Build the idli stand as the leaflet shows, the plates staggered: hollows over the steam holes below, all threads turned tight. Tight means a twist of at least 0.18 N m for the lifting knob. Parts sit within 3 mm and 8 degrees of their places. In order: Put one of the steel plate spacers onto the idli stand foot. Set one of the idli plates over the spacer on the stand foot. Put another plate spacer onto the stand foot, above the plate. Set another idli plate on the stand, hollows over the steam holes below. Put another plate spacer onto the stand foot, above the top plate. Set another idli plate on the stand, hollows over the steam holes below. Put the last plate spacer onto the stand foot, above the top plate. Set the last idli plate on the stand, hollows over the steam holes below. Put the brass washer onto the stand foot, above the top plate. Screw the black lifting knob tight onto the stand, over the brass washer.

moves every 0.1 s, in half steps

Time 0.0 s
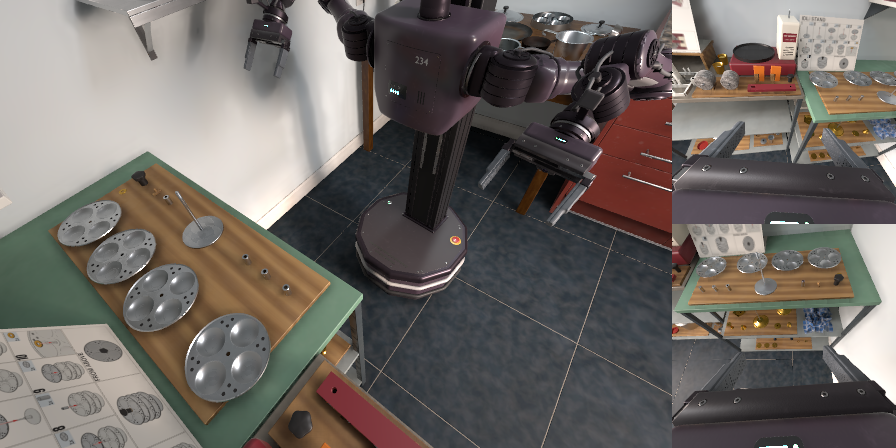C551 R436603477462573443418501557110e488587577 L565605338435551444434499575110e665597419

R502500501 L502500501
B500504500
B498516499
L503500499 B497531498
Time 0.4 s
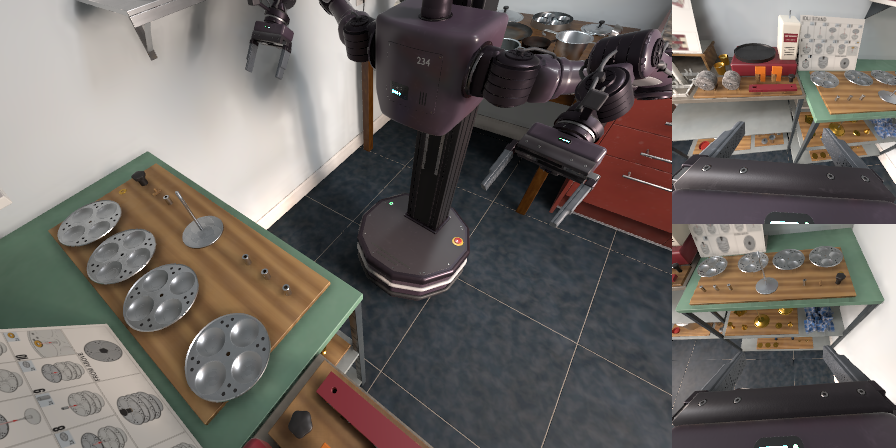C551 R438604475463573443418502557110e491587575 L567604336435552444434500575110e667597417

B496544498
B495552497
B495554497
B495551497
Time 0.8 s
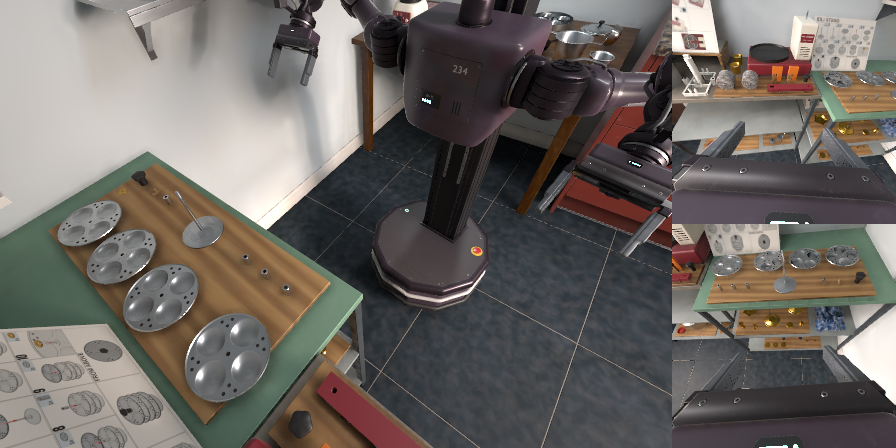C551 R458603460462573444418501557110e508587562 L585605320435551444435499576110e683597402

R494500506 B496544498
B497533498
B498518499
hold
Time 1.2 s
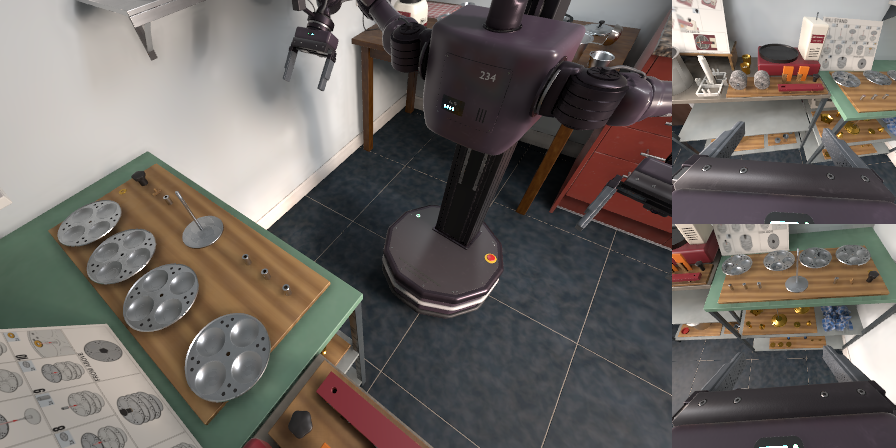C551 R468603453461573444419501558110e521587553 L595605312434551445435499576110e695597392

hold
hold
hold
hold
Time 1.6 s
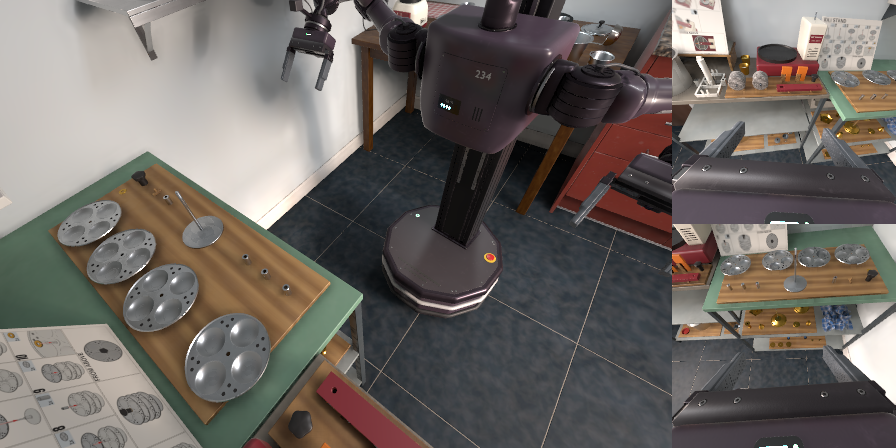C551 R466603454461573444419502558110e521587553 L593605314435552445435499576110e695597393

hold
hold
hold
hold
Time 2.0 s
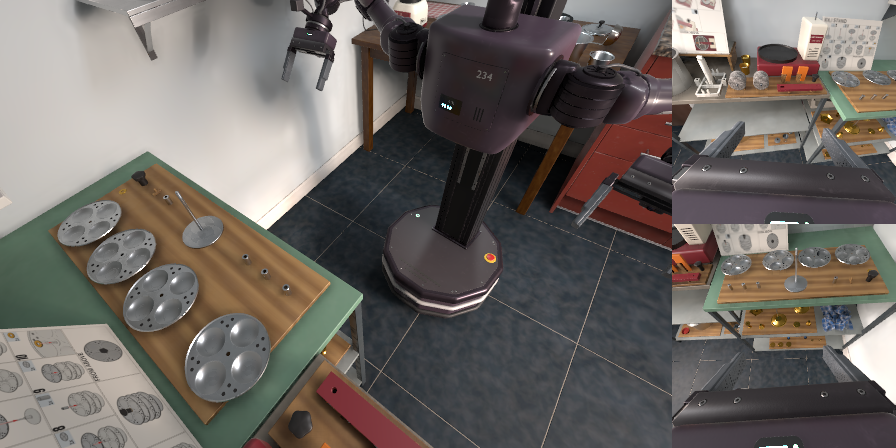C551 R467603454461573444419501558110e521587553 L593605313434552445435499576110e695597392

R500498500
R498496496498500499500
R492492490496498500500
R486488485494498499500e475506495
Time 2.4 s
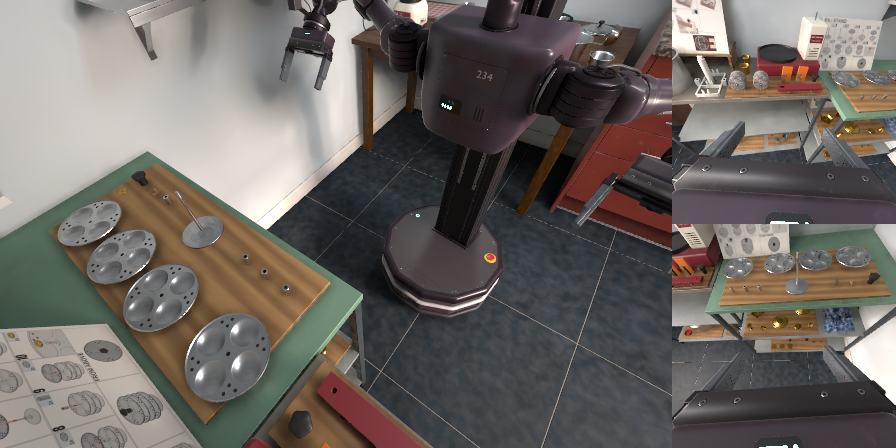C551 R465602452462572442418503557110e519587553 L594605314434551445435499576110e695597392

R482486480492498498500e464510490
R477484475489498498500e459512483
R473482470488498497500e456514484
R470482464489498496500e447510476
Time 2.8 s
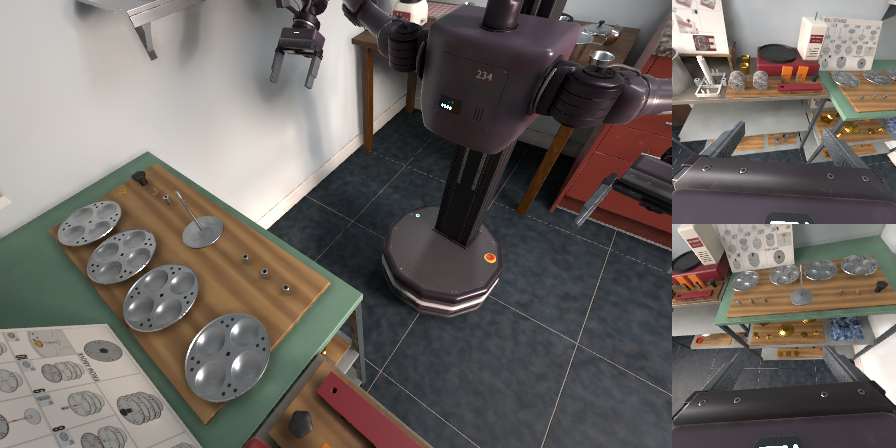C551 R459598446465568436417510555110e510589550 L593605314434552445435499576110e695597392

R464482458489498496500e440512472
R461484452487498495500e439512462
R461484444488498493500e435512460
R460488437488498493500e434510450
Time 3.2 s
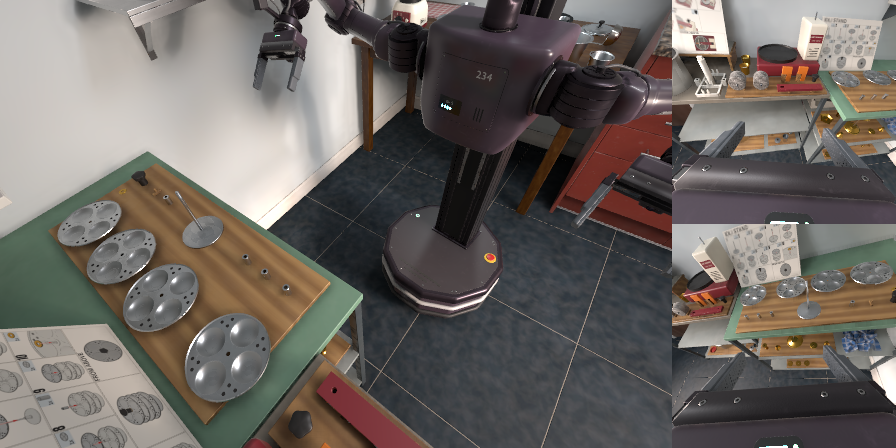C551 R450595434470564429417519553110e496592542 L593605314435552445435499576110e695597392

R460494430491498492500e434510443
R461498424492498490500
R464506419494498490500
R467510414498498492500e443506420
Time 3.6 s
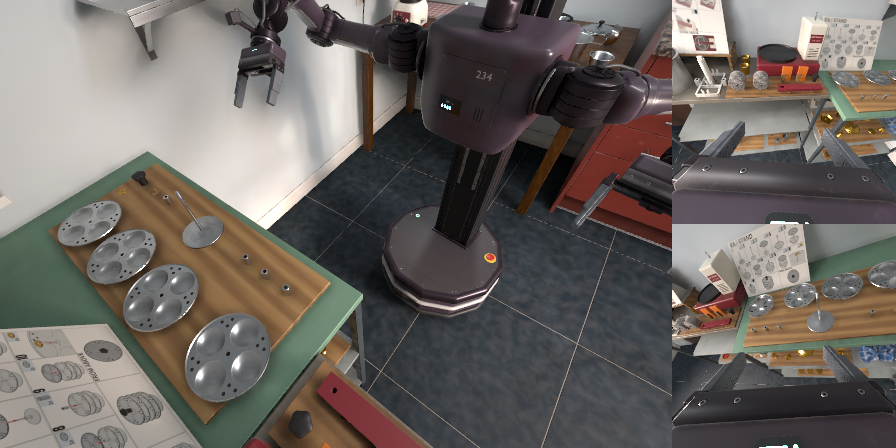C551 R441596417476562426418528550110e481594527 L593605313435552445435499576110e695597393

R473518408500500493500e449500417
R479522402501500494500e454498413 Le502494504
R487528400506500494500e459498404 Le501506494
R494530399509500496500e465498401
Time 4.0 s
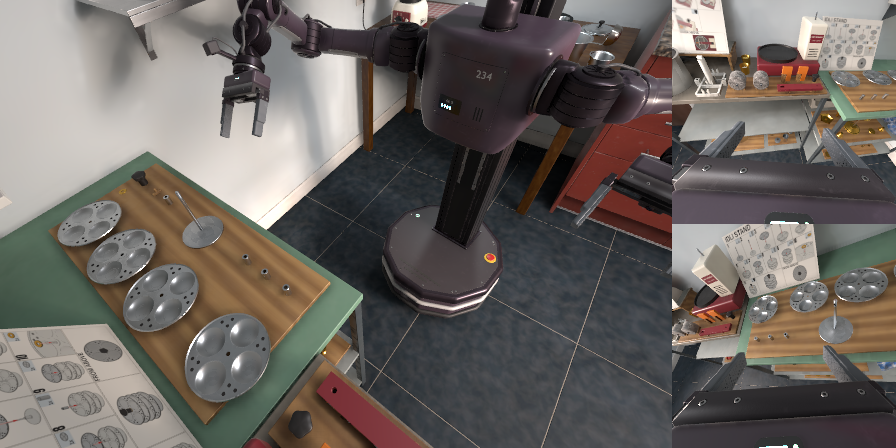C551 R436602394480566428419531550110e470594507 L593605314435552445435499576110e695597393

R501534399510500499500e474496401
R508536403512498500500e483492402
R514536409513498501500
R517536415514500504500
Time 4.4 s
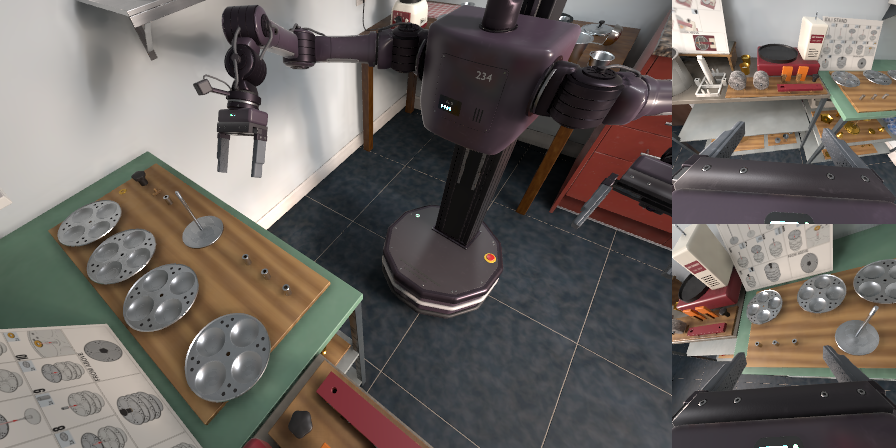C551 R437611372482573434419526552110e465592484 L593605313435552445435499576110e695598393

R523536421515500506500
R525532429514500508500
R526528436513500510500
R525526442511500509500
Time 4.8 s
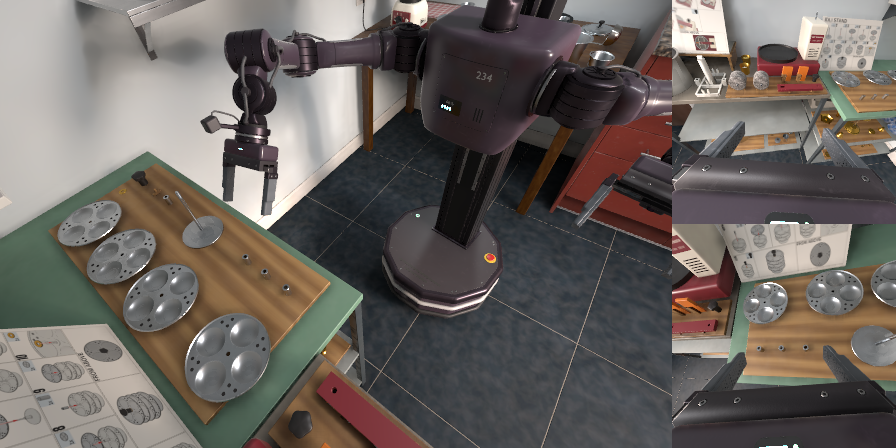C551 R443618356477579443417515554110e467589466 L593605313435552445435499576110e695598393

R525524450511500509500
R523520458510500511500
R520514466508500510500
R518510473507500509500
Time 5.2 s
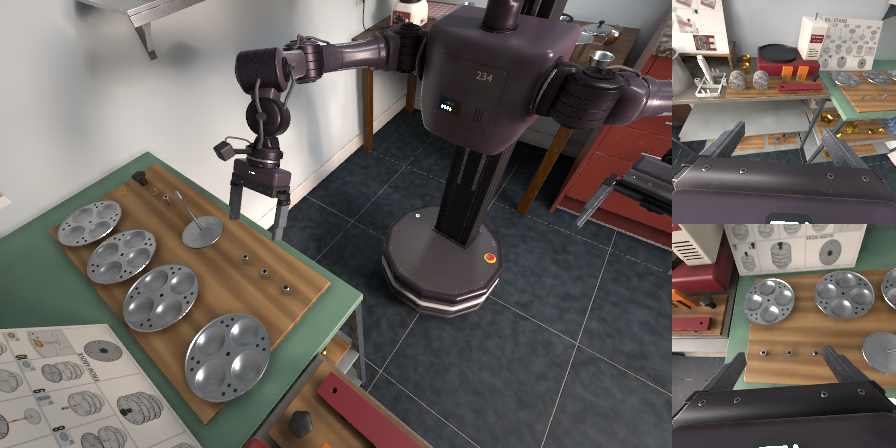C551 R447623346472581449417505555110e471587453 L594605313435552445435499576110e695598393

R515510479507500509500
R511508485506500506500
R507504492
R504500498
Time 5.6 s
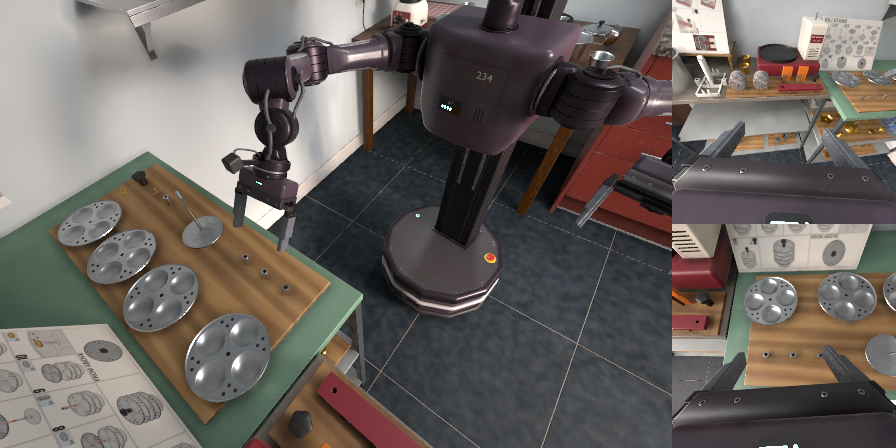C551 R449624343469582452416500555110e474586447 L594605313434552445435499576110e695598393

R502498501499500502500
hold
R501498503500500500500
hold
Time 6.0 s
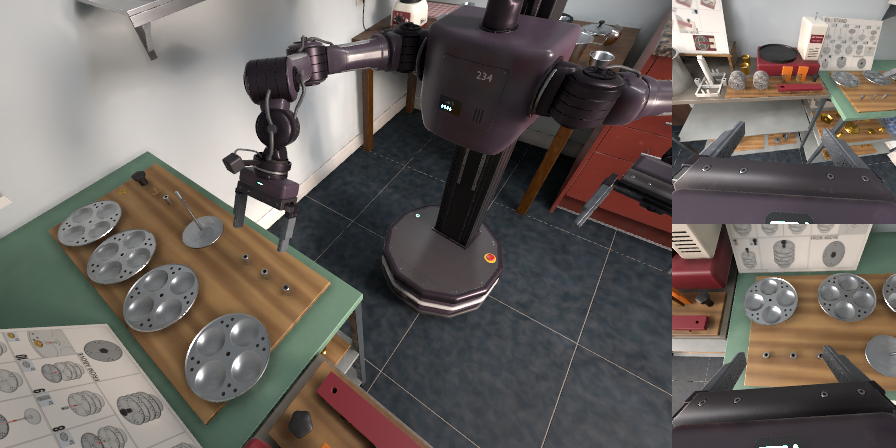C551 R449624343469582452416500555110e474586447 L594605313434552445435499576110e695598393

hold
L499498502
L496498500500502500500
L491496495502502501500
L484494491502504501500
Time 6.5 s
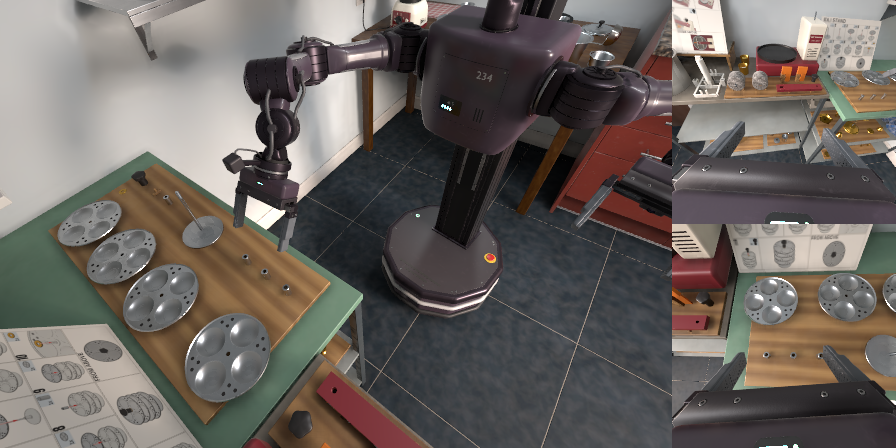C551 R449624343469582452416500555110e474586447 L593605312434552446436498577110e695597391

R501500503 L478494487502506501500e494498455
L474496485503506502500e491500448
L470496480503506502500e488500442
L462496478503508502500e482496436
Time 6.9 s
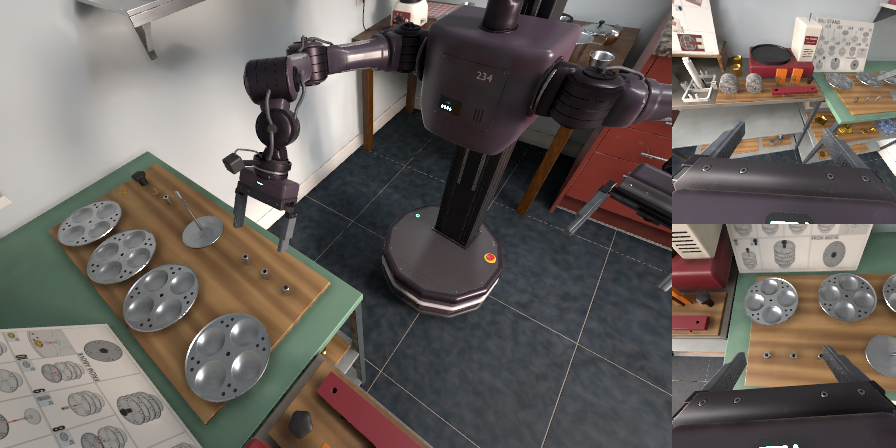C551 R449624342469582452416500555110e474586447 L587604308431552450440496580110e692597381

L455500478504508500500e477496429
L447500476504510500500e467494425
L441506477506510501500e464498423
Re501506494 L434508478505510499500e458498422
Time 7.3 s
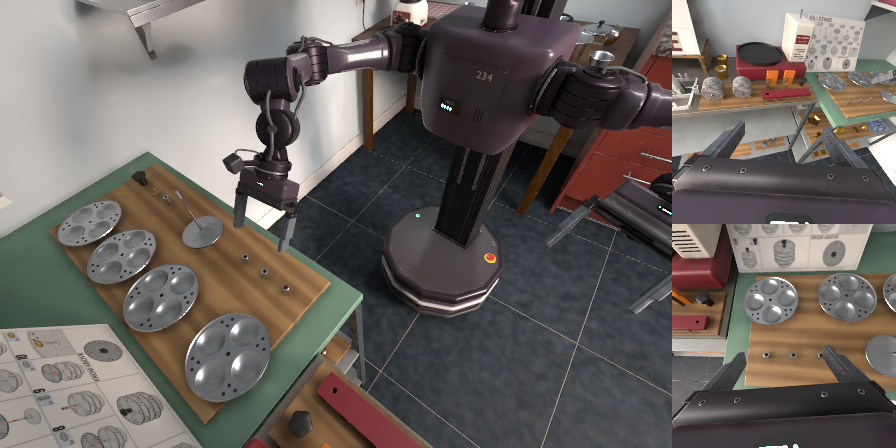C551 R449624343469582452416500555110e474585447 L577605303427554457445492583110e686596365

L428510481506512497500e445492419
R500500504 L421516484508512495500
L416516485506512494500
L412522492507512492500
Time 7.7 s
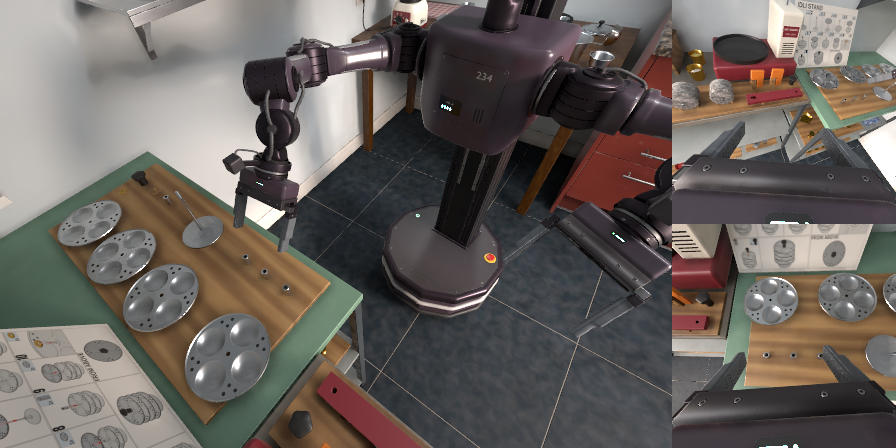C551 R449624343469582452416500555110e474587447 L557609298426559468454489588110e672595348

L408526499505512491500
L406530505503512490500e413490442
L405532511504512489500
L407532517503512488500
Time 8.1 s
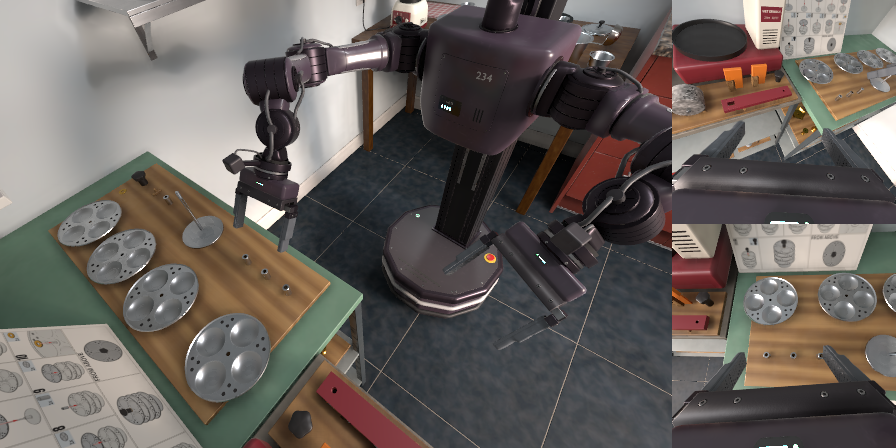C551 R449624343469582452416500555110e474586447 L536615298428566478462488592110e653593335

L410538523503512488500
L412534527501512487500
L419534531499512486500
L422532533498510487500
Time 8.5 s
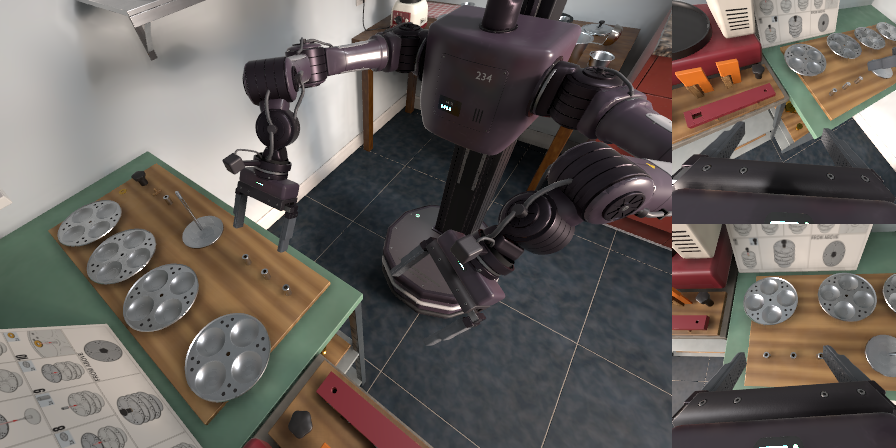C551 R449624343469582452416500555110e474586447 L516624304434574486470491595110e632592328

L430532536497510489500
L437530537497510489500
L444528537497508489500
L451524536496508491500
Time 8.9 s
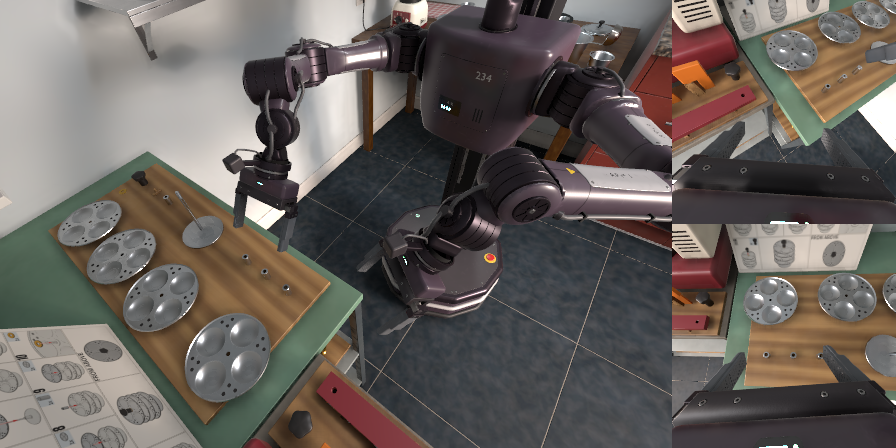C551 R449624343469582452416500555110e474586447 L502632311440579489476495597110e616591327

L458520531496508491500
L466516526498506492500
L472512523497504494500
L482510519498504496500
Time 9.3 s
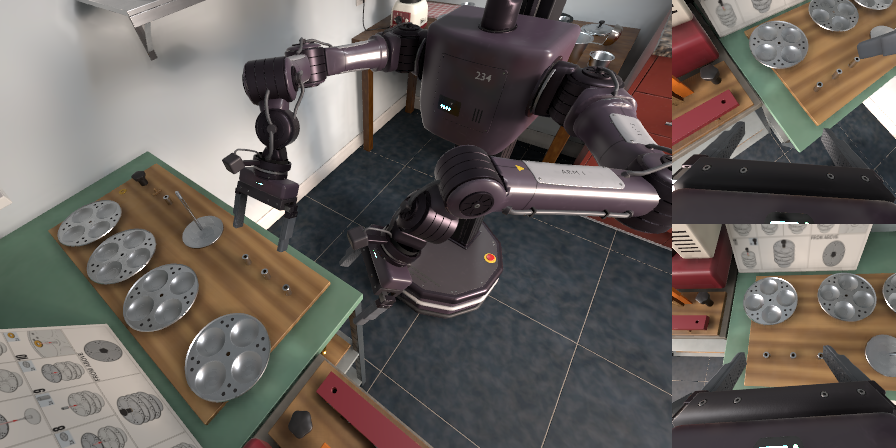C551 R449624343469582452416500555110e474586447 L493636317444583490481499598110e605590329

L489506515498502499500
L495504509498500499500
hold
hold
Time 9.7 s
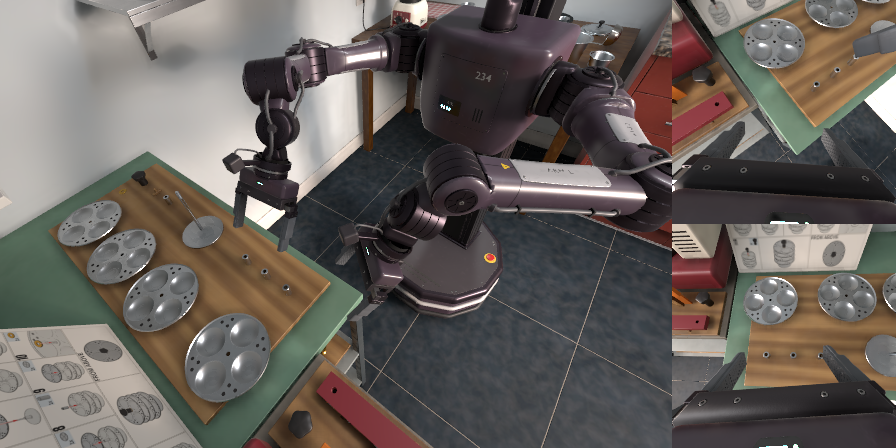C551 R449624343469582452416500555110e474586447 L491637319445583490482500598110e603590329

hold
hold
hold
L502496504
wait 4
R505494496499498502500
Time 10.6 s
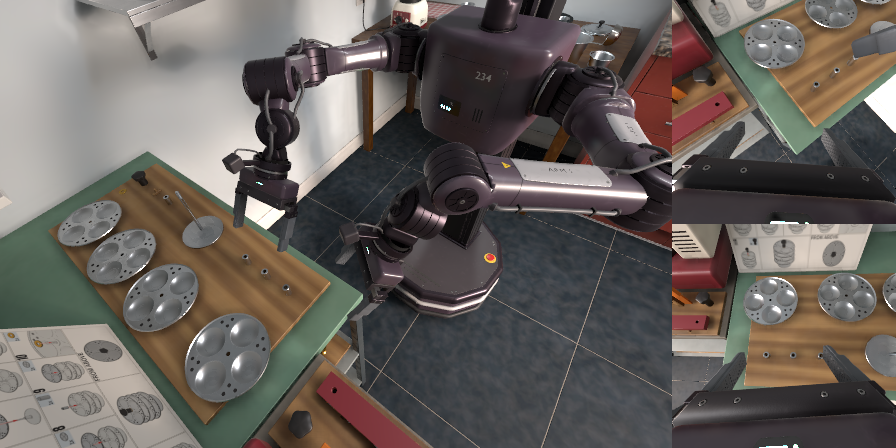C551 R449624343469582452416500555110e474586447 L492637319445583490482500598110e603590329

R508488486495496504500
R512480472491492507500e507516488
R516470461488488509500e509526477
R517462452484488511500e511528474
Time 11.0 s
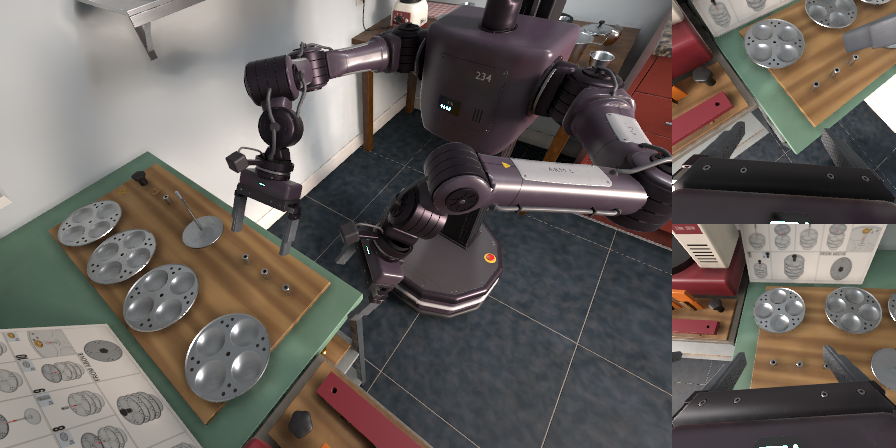C551 R451620336468577446413499550110e475589444 L492637319445583490482500598110e603590329

R517454447482488515500e512530475 Le496494502
R514448448481490517500e516534472
R507446453479494516500e515538474
R496450463483498513500e517546471
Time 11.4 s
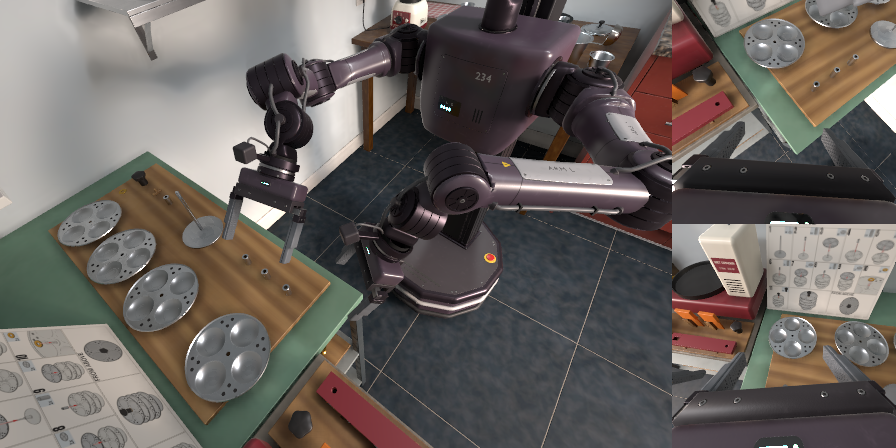C551 R454610324464565433410495544110e478596439 L492637319445583490482500598110e603589329

R484458476487502511500e521548473
R474474489490508506500e524554475
R463492504496512502500e525554477
R458512517503514499500e525548482
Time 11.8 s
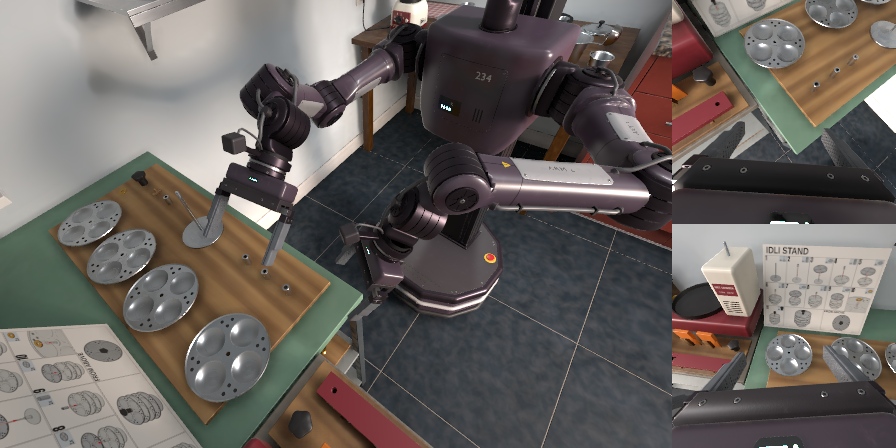C551 R448604321458559431413494548110e483607433 L492637319445583490482500598110e603589329

R456530527507514492500e525548485
R458548536512514488500e526544487
R467560541515512486500e525538489
R476566541518508485500e524534491
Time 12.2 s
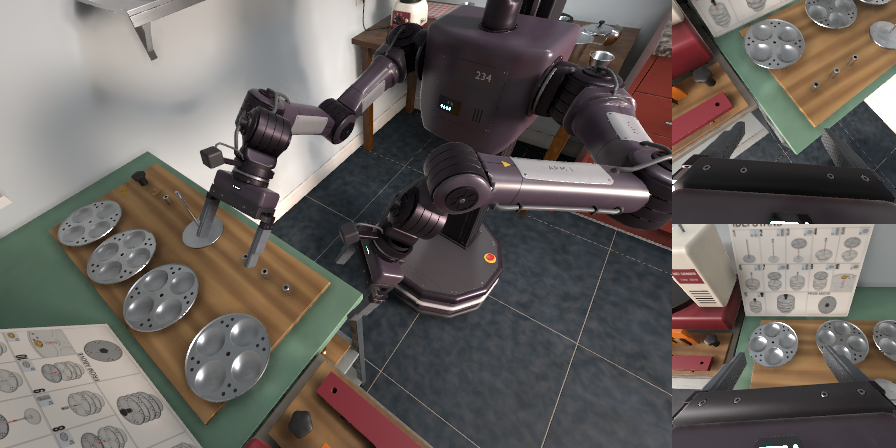C551 R439614328457568441417496556110e489618430 L492637319445583490482500598110e603589329

R482566538516506484500e520528493
R489558535515504483500e515520495
R496546530513502487500e512514495
R501530519509502493500e505506499
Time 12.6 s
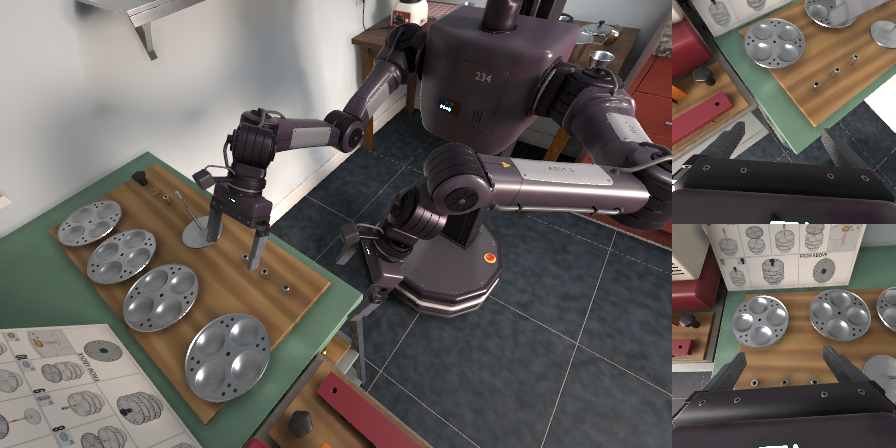C551 R436626335464579450419500558110e493624429 L492637319445583490482500598110e603589329

R501512510504500498500
hold
hold
hold
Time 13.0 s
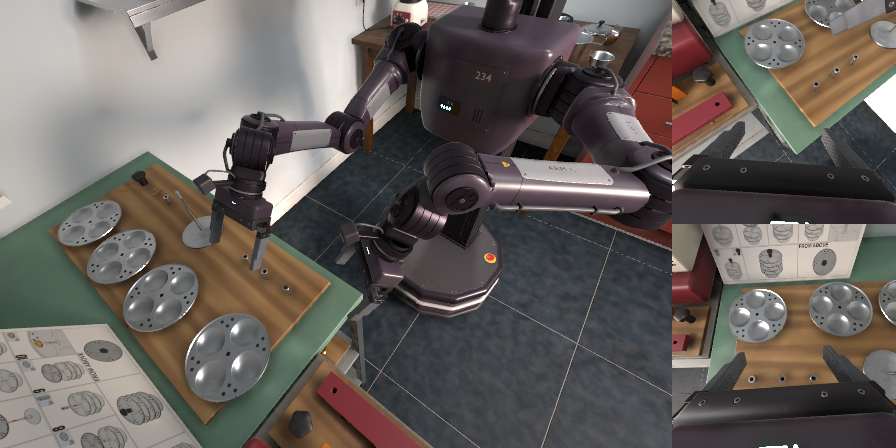C551 R436629337466581452419500558110e494624429 L492637319445583490482500598110e603589329

hold
hold
R504496505
R503496506
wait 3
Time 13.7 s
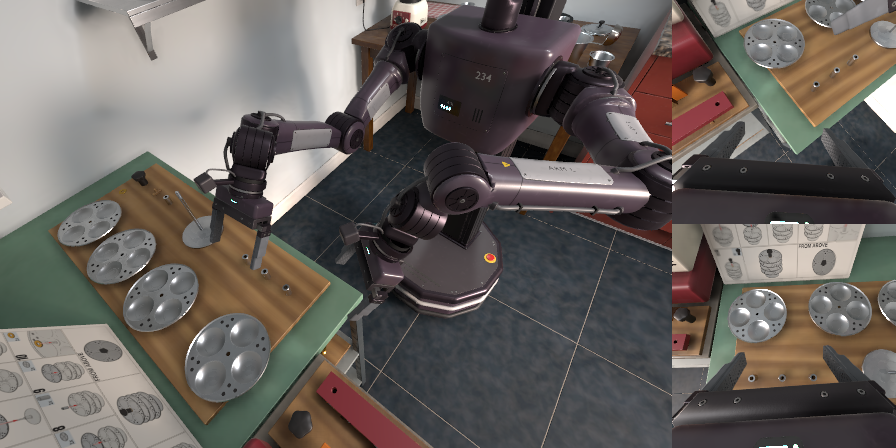C551 R436629337466581452419500558110e494625429 L492637319445583490482500598110e603589329

B502499498
B507498494
B513496489
B518495484
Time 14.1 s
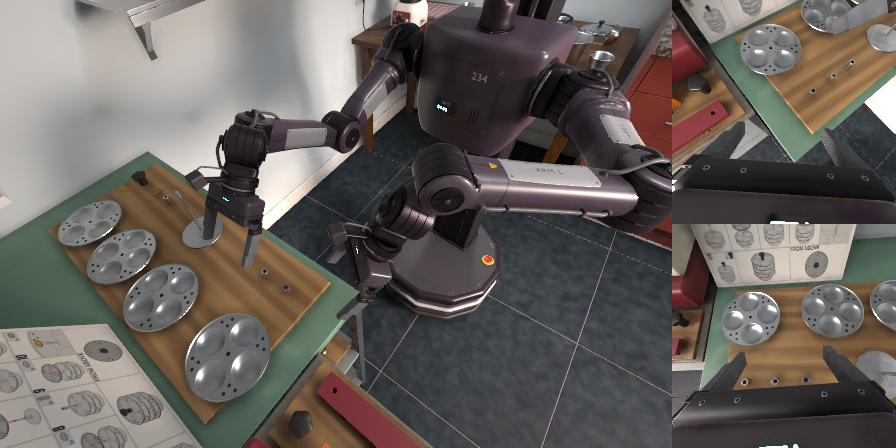C551 R432629338465581453420500560110e491624429 L487636320445583491484500599110e598589328

B522493480
L501498503 B527491475
B531490472
B534489468
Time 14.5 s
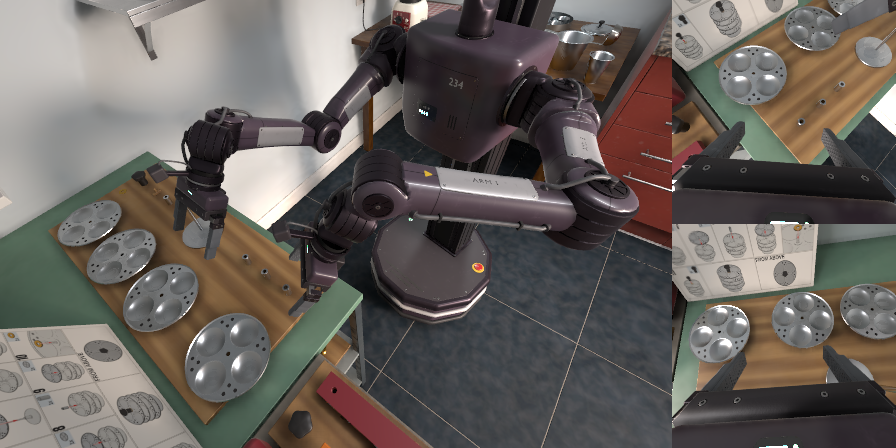C551 R412629345461581456424500566110e478624431 L466637322444583495491500600110e578589322

B537487465
B541486463
B543486461
R501498503 B545485458
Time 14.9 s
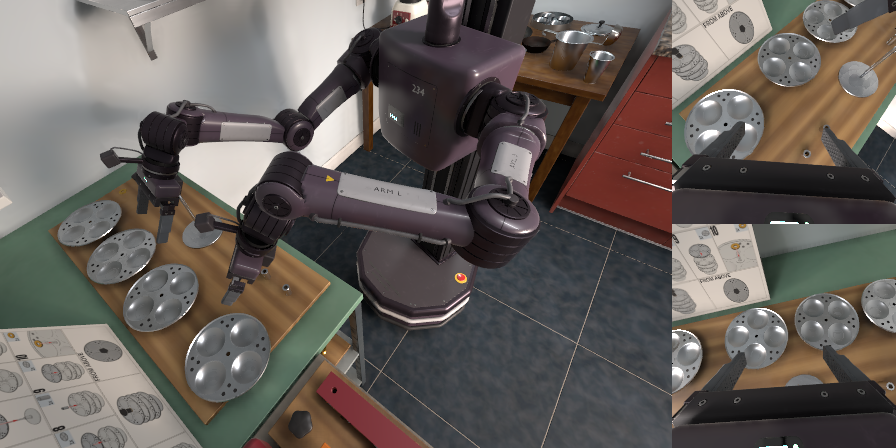C551 R380629360456581461434500575110e459625436 L430637331444583502504500600110e546589316

B546484457
B546484458
B546484457
B546484457
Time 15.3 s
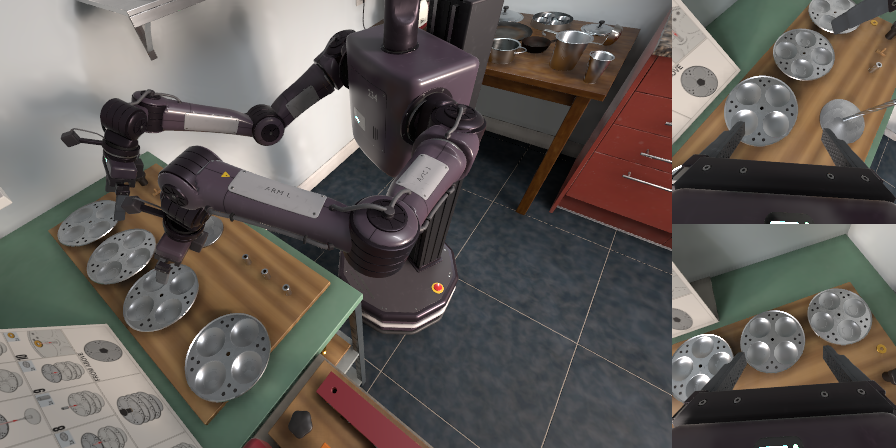C551 R349629381451581468444500583110e438625445 L395637344445583510518500598110e508589315

B545485459
B543486461
B540486462
B538487464
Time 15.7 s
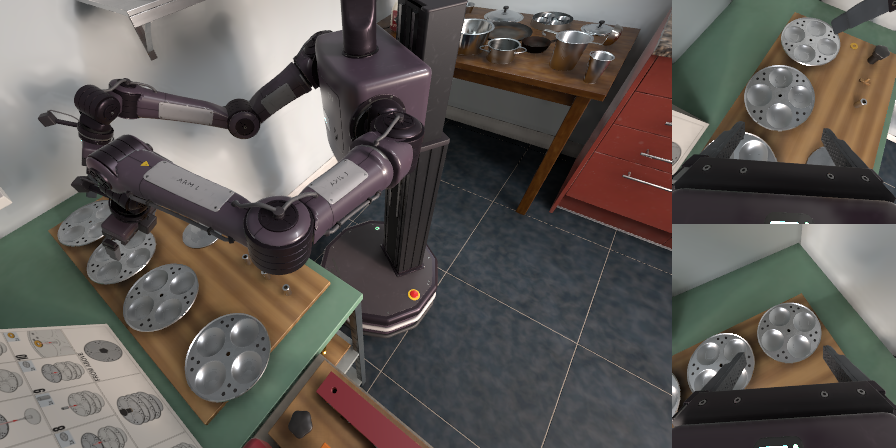C551 R324629402448581474455500589110e420625456 L365637361447583516529500596110e473589318

B535489468
B531490472
B527491475
B523493479
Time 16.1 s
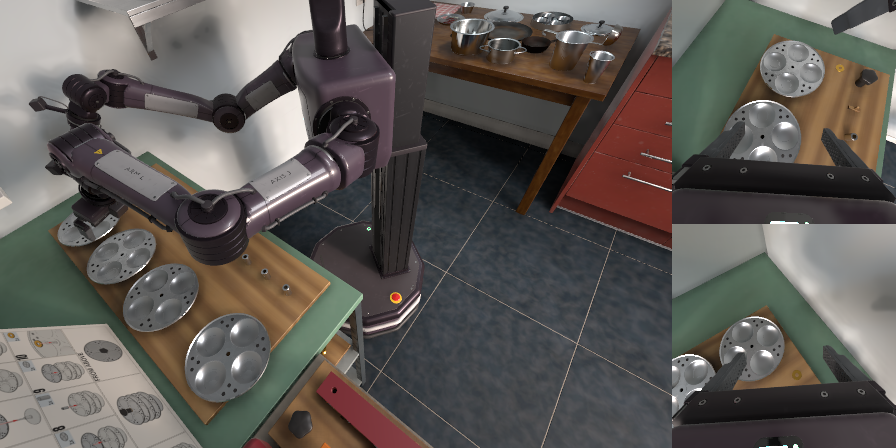C551 R308629419445581478463500593110e407625465 L345637374448583521537500593110e447589322

B518494484
B513496488
B507498493
hold
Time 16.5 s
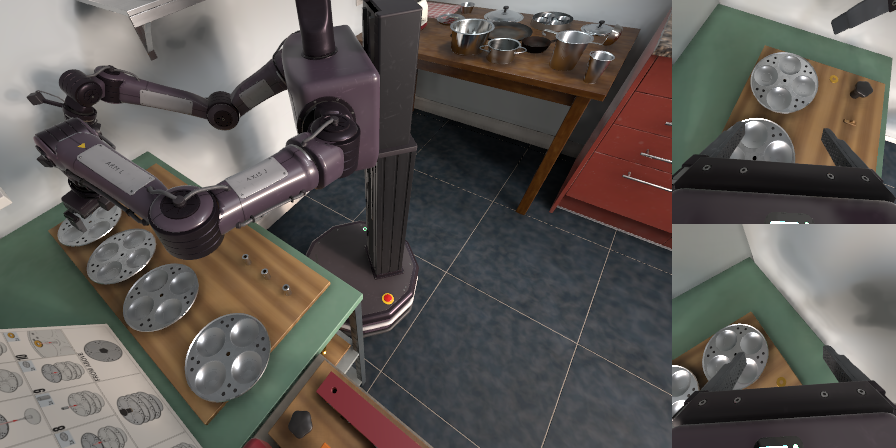C551 R302629426445581480466500594110e402625469 L338637380449583522540500591110e437589325

hold
hold
hold
hold
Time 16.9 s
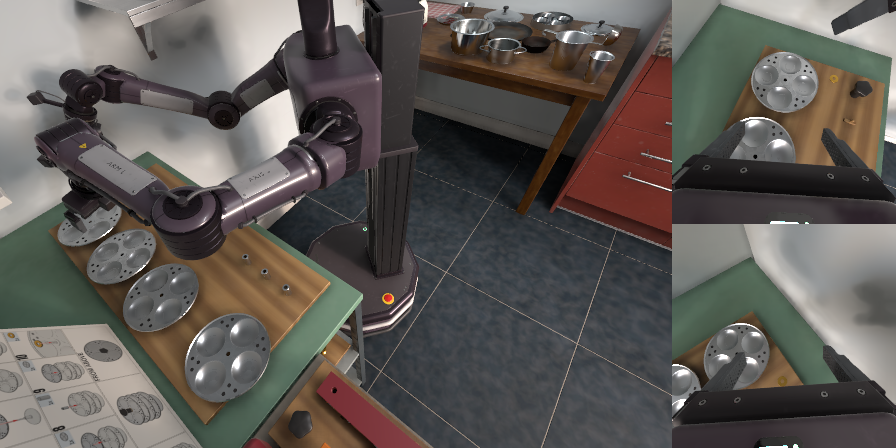C551 R303629426445581480466500594110e402625469 L339637379449583522540500592110e437589325

hold
hold
hold
E510509
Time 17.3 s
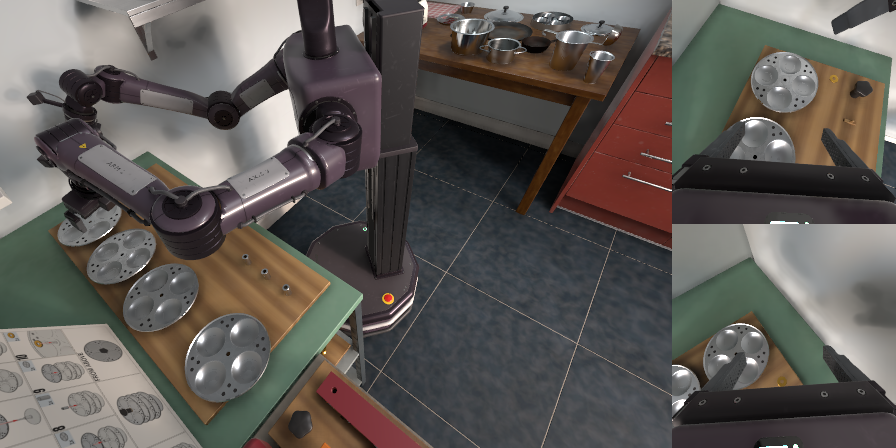C551 R303629426445581480466500594110e402625469 L339637379449583522540500592110e437589325

E533528
R502500502 E557549
E567558
E554547
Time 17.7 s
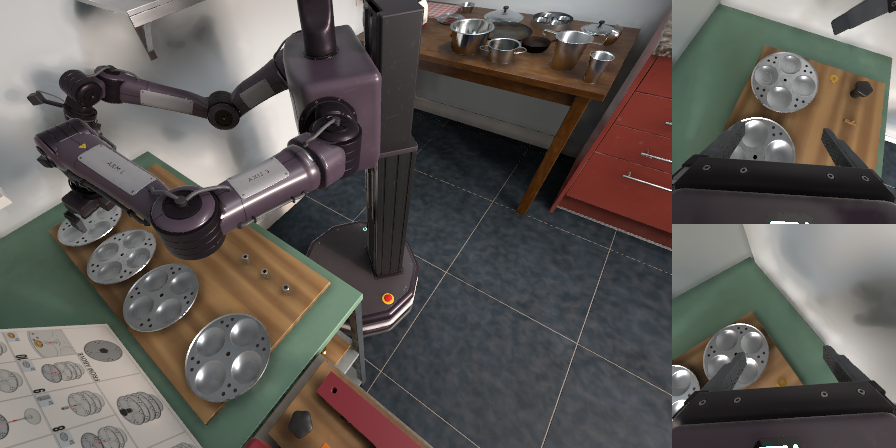C551 R303629426445581480466500594110e402625469 L339637379449583522540500592110e437589325

hold
hold
hold
hold
hold
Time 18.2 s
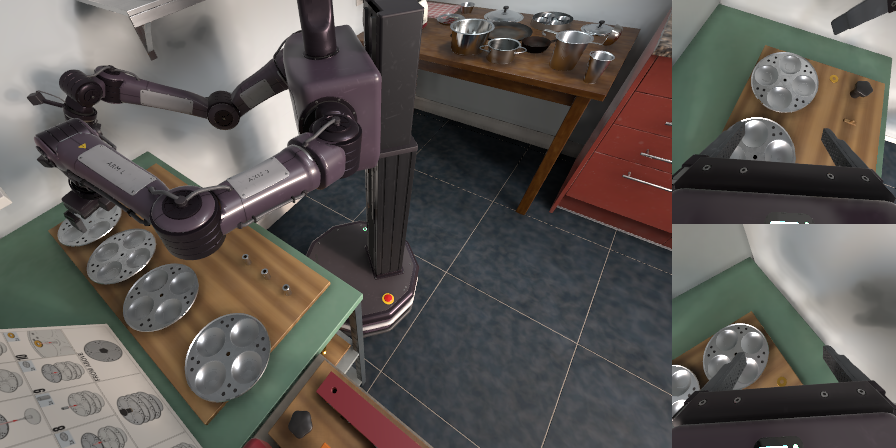C551 R303629426445581480466500594110e402625469 L339637379449583522540500592110e437589325

hold
L503500503500500500460
L509504514500502500460
L518510529500504500460
L531518549498508500500
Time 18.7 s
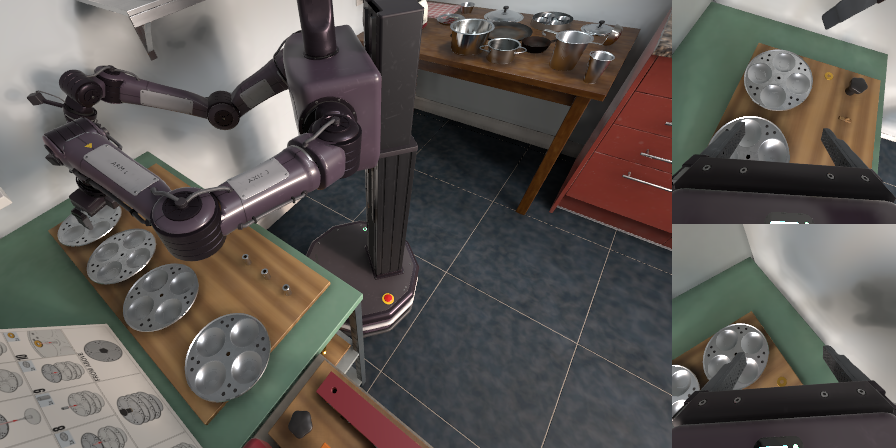C551 R303629426445581480466500594110e402625469 L341639384450583523542500591102e436590325

L541526568499512498500
L547530579499514498460
L550532582499514498460
L549532578500514498470
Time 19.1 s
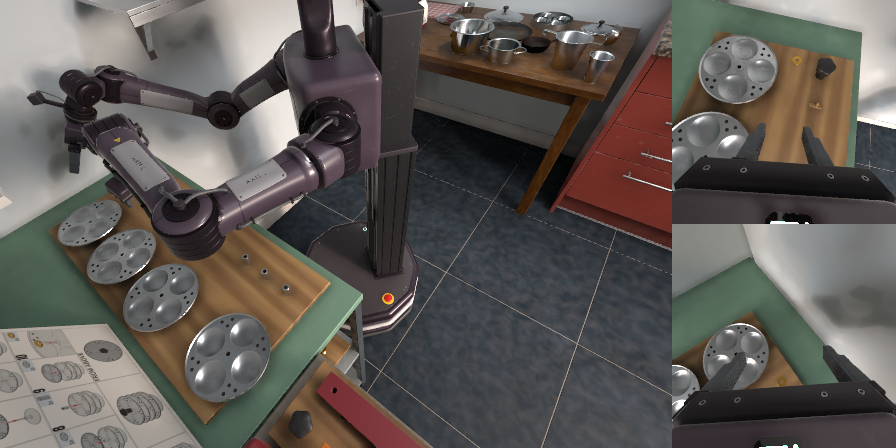C551 R303629426445581480466500594110e402625469 L352646401454584528552500586045e434593327

L544528572500514498500
L534520556499510498500
L524512537500506500500
L512506517500502500500
